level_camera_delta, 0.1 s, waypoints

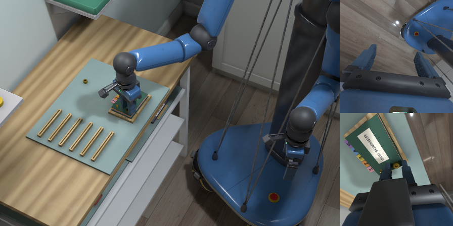R -152 1544 1260, 0 100 0, 68 0 -73, 28. L 369 1501 996, -3 100 -1, 11 1 99, 94. Base. Camera 1607, 0 78 62, 100 0 0

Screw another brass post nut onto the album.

R500493500500443500500 L500500500 B500500500
